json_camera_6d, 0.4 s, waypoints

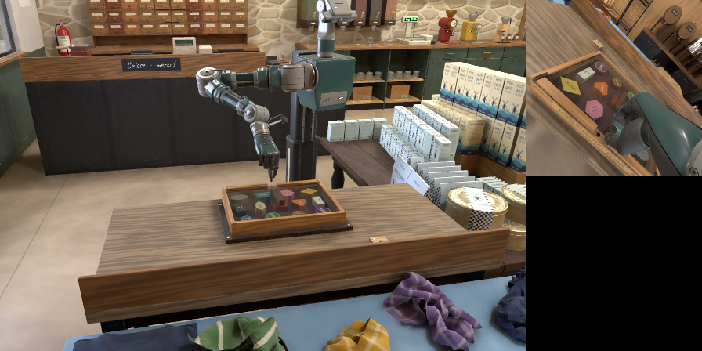R 30 -9 1508, 1 93 36, 37 33 -87, 4, tips 15 34 124, 16 60 125, 7 45 62, -10 43 56, -22 42 51. Base. Camera 699, 1 -92 -40
{"arm": {"position": [0.030, -0.009, 1.508], "rotation": [0.930, -0.143, 0.339, 0.368, 0.326, -0.871], "gripper": 0.004, "thumb": [0.015, 0.034, 0.124], "index": [0.016, 0.060, 0.125], "middle": [0.007, 0.045, 0.062], "ring": [-0.010, 0.043, 0.056], "little": [-0.022, 0.042, 0.051]}, "base": [0.000, 0.000, 0.000]}

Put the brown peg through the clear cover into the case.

{"arm": {"position": [0.032, -0.002, 1.511], "rotation": [0.930, -0.133, 0.343, 0.368, 0.328, -0.870], "gripper": 0.000, "thumb": [0.017, 0.051, 0.119], "index": [0.019, 0.044, 0.120], "middle": [0.007, 0.045, 0.062], "ring": [-0.010, 0.043, 0.056], "little": [-0.022, 0.042, 0.051]}, "base": [0.000, 0.000, 0.000]}
